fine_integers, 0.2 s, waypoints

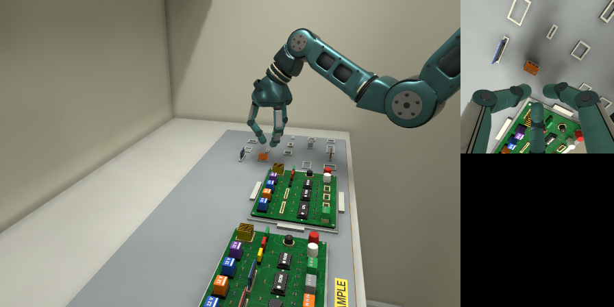R 467 -311 82, -1 0 -100, -97 26 1, 19, tips 0 -18 152, 15 9 153, -16 9 152. Base. Camera 560 524 388, 1 -92 -38, -100 -1 0
46714,-31140,8186,19075,-24915,-130,1924,0,-1807,15227,1523,880,15255,-1567,905,15213,0,0,0

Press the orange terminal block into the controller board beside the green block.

48517,-33329,7304,18983,-25034,3,1839,0,-1695,15230,1561,886,15270,-1523,864,15206,19,1,6
